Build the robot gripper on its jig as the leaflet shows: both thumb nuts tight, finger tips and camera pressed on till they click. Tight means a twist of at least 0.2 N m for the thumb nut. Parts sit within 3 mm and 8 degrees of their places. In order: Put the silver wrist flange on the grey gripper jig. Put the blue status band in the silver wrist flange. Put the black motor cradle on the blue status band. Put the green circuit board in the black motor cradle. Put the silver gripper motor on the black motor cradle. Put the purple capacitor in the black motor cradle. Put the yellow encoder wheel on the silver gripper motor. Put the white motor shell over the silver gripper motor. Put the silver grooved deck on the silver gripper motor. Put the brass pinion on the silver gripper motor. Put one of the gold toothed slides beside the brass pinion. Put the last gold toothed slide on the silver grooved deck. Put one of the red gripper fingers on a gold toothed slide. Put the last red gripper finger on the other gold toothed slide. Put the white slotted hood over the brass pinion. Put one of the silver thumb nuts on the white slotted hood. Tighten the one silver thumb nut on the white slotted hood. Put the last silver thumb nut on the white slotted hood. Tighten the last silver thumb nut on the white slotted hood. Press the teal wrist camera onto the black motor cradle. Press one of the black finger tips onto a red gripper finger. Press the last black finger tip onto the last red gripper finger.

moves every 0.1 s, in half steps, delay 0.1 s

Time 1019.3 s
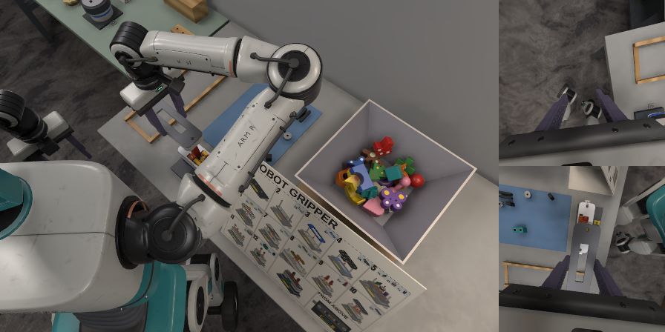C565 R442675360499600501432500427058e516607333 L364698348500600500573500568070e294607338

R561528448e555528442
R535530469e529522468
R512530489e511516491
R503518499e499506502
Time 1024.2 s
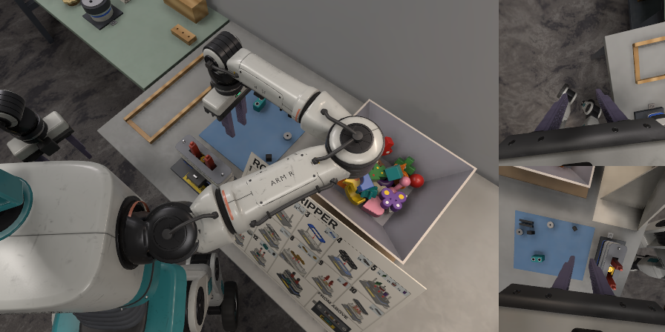C565 R482686368499600499438499422036e532621312 L364698348500600500573500568070e294607338

R576524571503494499500
R575524575501494498500
R573526574501494498500
R573524574503494497500
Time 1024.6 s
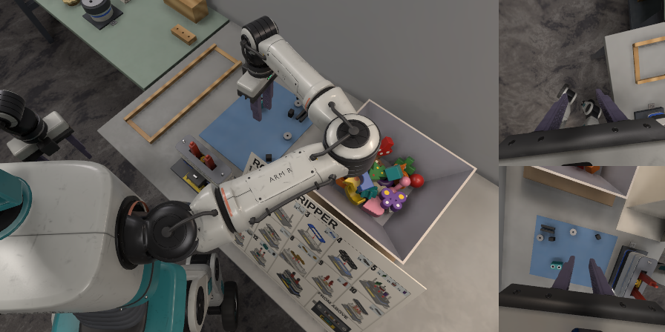C565 R499691384499600499441498419036e530621317 L364698348500600500573500568070e294606339

R572522576503494497500
R572526576503494499500
R569536573503494499500
R561550564
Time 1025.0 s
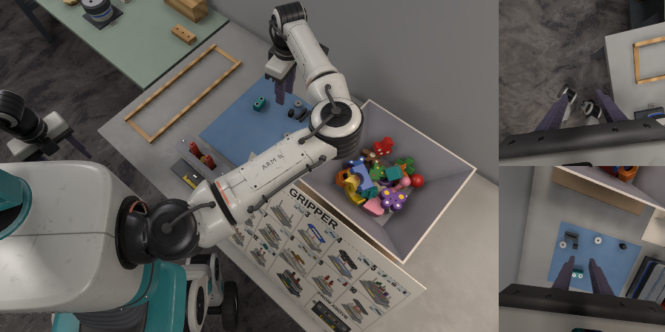C565 R515697400499600499445498416036e524623328 L364698348500600500573500568070e294606339

R543566548503498497500
R524576529503498499500
R510564516
R502542507
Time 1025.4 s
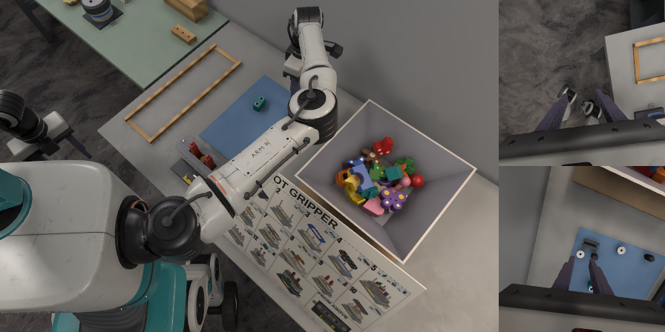C565 R523711408499600499447498415036e518630336 L364698348500600500573500568070e294606339

R499520502
R500508500501500498500
hold
hold
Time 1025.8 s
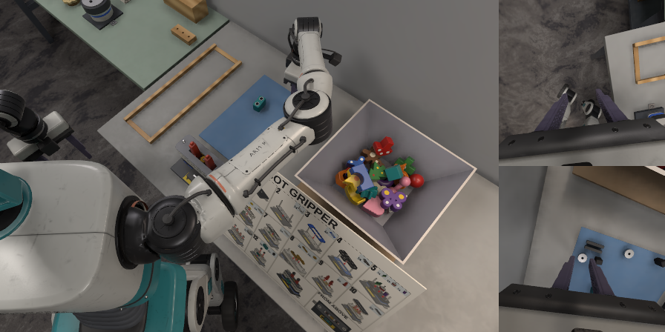C565 R523715409499600500447499415036e517631336 L364698348500600500573500568070e294606339

hold
R501518498
R501534496501502498500
R501536498
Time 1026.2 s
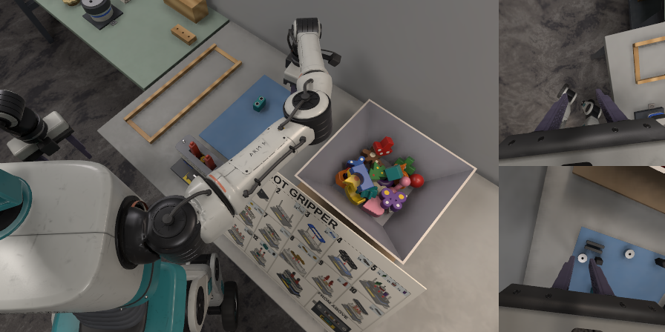C565 R523718409500600500447500415036e517633336 L364698348500600500573500568070e294607339

R501528498e496508505
R500514500e497500503
hold
hold
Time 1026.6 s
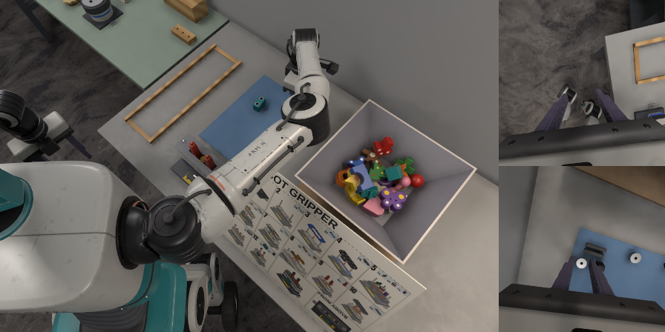C565 R523723408500600500446500416036e516634337 L364698348500600500573500568070e294607338

R500502500500500500464
hold
hold
hold
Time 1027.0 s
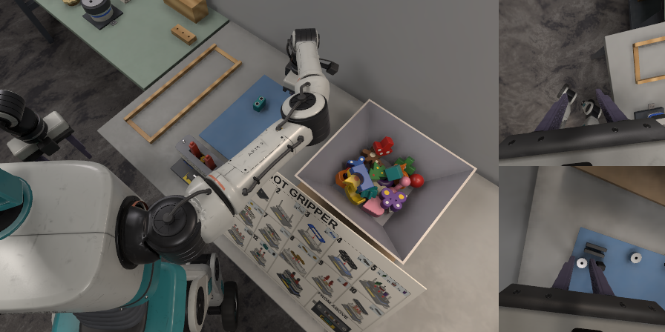C565 R523723408500600500446500416028e516634337 L364698348500600500573500568070e294607338

hold
hold
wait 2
R500480500
R496460499500498500500
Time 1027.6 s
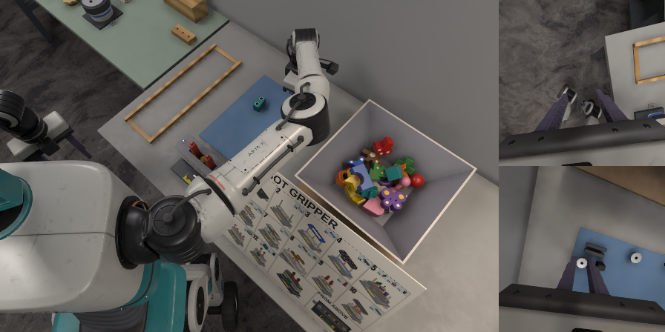C565 R523722408500600500446500416025e517633336 L364698348500600500573500568070e294607338

R486448491500488500500
R471444484500474500500
R459454478499462502500
R450470473497454501500
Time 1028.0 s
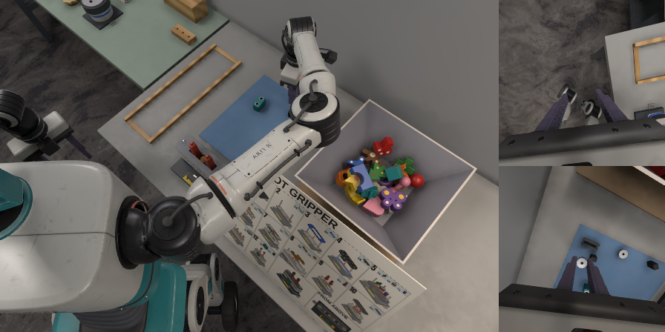C565 R517710405500600501462501407025e521627331 L364698348500600500573500568070e294607338

R444480471498450499500
R442484471500450500500
R442482473499450502500
R442482471497450501500
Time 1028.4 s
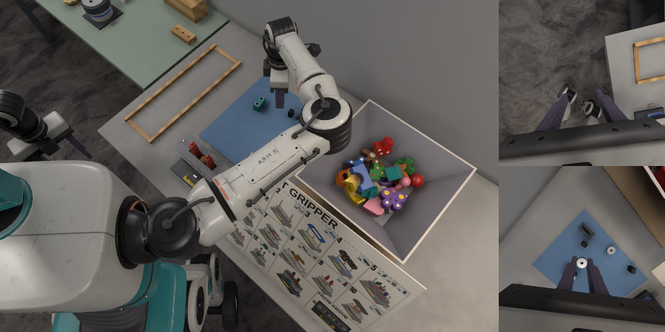C565 R505706399501600501500501400025e525625327 L364698348500600500573500568070e294607338

R444484471497450501500e505490491
R444484471499450502500e501484496
R442484471499450502500e501488498
R442484471498448499500
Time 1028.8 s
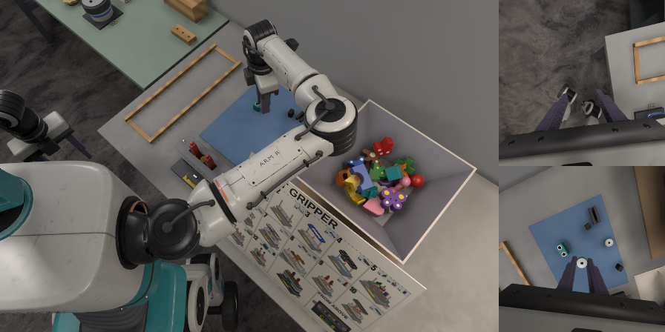C565 R494703393500600501534501406025e525623326 L364699348500600500573500568070e294607338

R444484471498448499500
R444484471499450502500
R442482473499450502500
R442482471500450500500
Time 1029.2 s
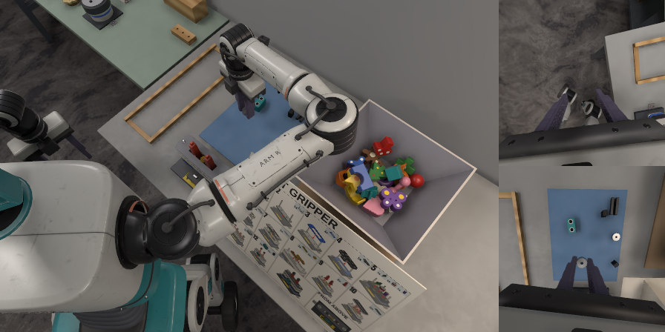C565 R480699386500600501571500430025e525622326 L364698348500600500573500568070e294607339

R442484471498450499500
R444484471497450501500
R444482471499450502500
R442482471500450500500
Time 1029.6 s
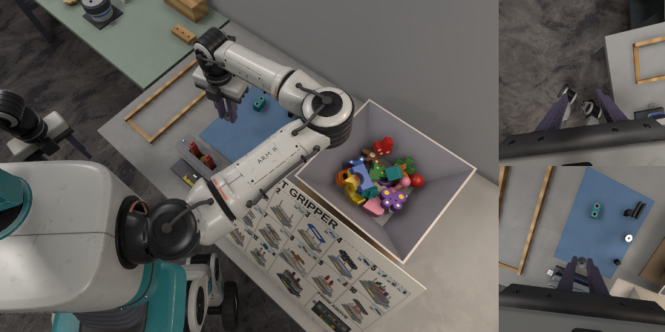C565 R467695379500600500593500462025e523620329 L364698348500600500573500568070e294607339

R442484471500450500500e483484520
R444484473500448500500
R444484471497448501500
R442482471497450501500
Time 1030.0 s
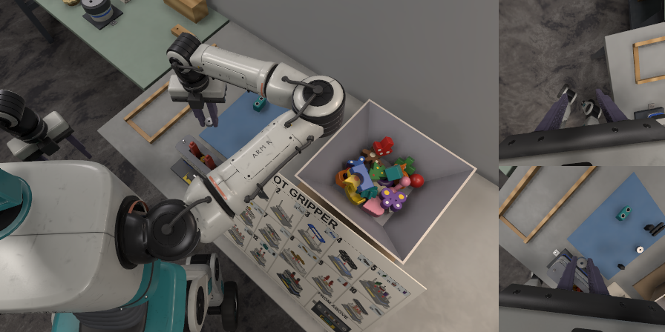C565 R455691372500600500600500501025e519617333 L364698348500600500573500568070e294606339

R442482471500450500500
R444486473500450500500
R445498474499454502500
R453512476499458502500e473500525
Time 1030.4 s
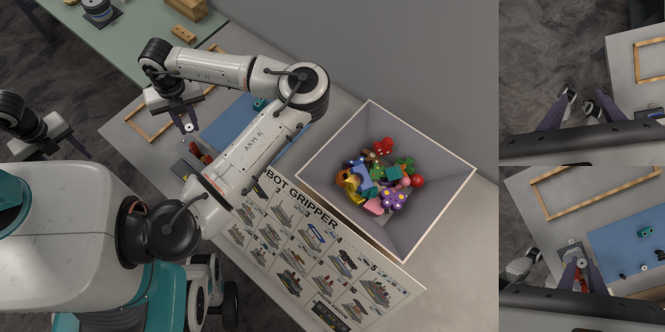C565 R442689366500600500592500538025e512616340 L364698348500600500573500568070e294606339

R471524484500474500500e482502517
R491528495
R500520500
hold
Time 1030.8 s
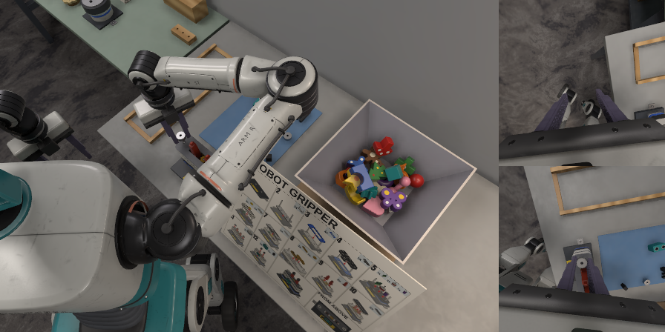C565 R439694364500600500587500549025e510617342 L364699348500600500573500568070e294606339

hold
R500500500
R500502500
hold
hold
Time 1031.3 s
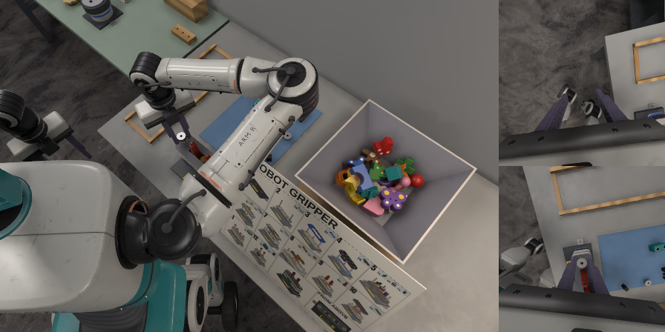C565 R439694364500600500588500548025e510617342 L364698348500600500573500568070e294606339

hold
R501506498
R501512498
R500512500
R500510500
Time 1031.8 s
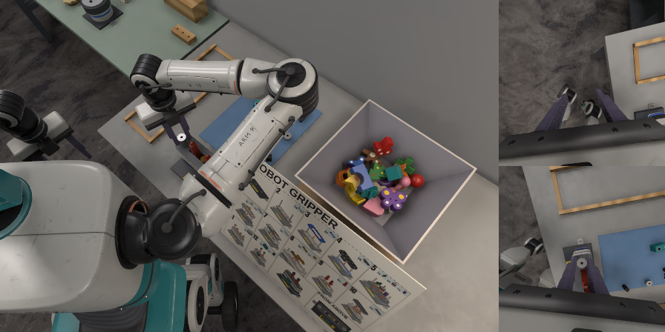C565 R439696364500600500588500548025e510618342 L364698348500600500573500568070e294606339

R500508500
R498508499
hold
hold
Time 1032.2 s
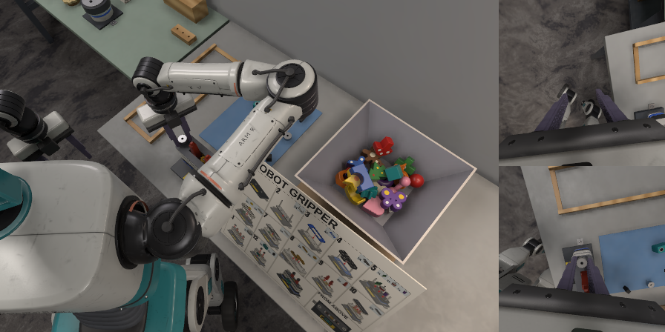C565 R439697364500600500588500548025e510619342 L364698348500600500573500568070e294606339

R500502500500546500500
R500500500500594500500
R498500499500612500500e500494500
R498500499500614500500
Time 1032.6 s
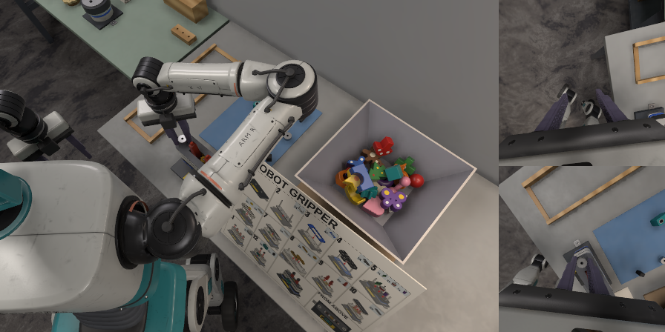C565 R439697364500600500600500494025e510619342 L364698348500600500573500568070e294606339

R498500499500612500500
R498500499500612500500e500496500
R498500499500612500500
R498500499500612500500e500494500
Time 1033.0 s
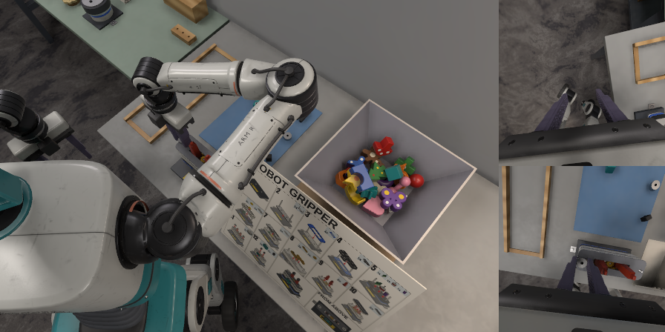C565 R439697364500600500560500420025e510618342 L364698348500600500573500568070e294606339

R498500499499612502500
R498500499500614500500e500496500
R498500499500614500500
R497500501500612500500e500494500
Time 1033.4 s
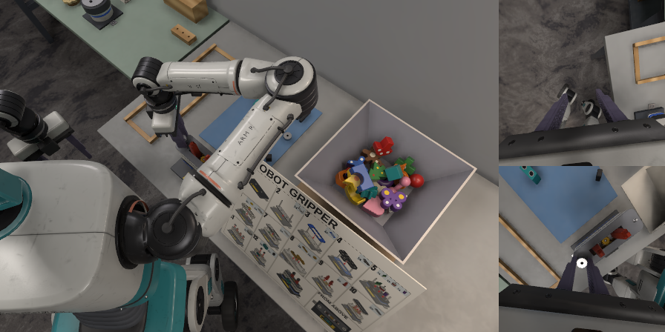C565 R439697364500600500478500402025e509617342 L364699348500600500573500568070e294606339

R499500502499612502500
R499500502500612500500e501490498
R499500502500612500500
R499500502500614500500
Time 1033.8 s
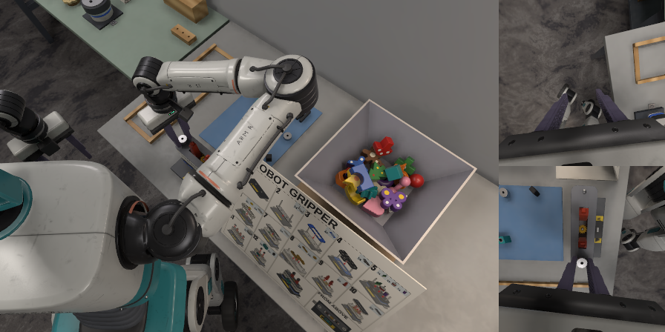C565 R439697364500600500412500452025e509616342 L364698348500600500573500568070e294607338

R500500500500614500500
R500500500500612500500e498492499
R500500500500612500500
R500500500500612500500
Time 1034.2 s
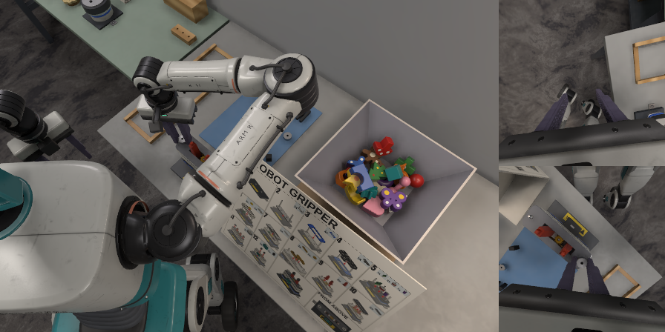C565 R439698364500600500407500536025e509615342 L364698348500600500573500568070e294607338

R500500500500612500500
R500500500500614500500e498490499
R500500500500614500500
R500500500500604500500
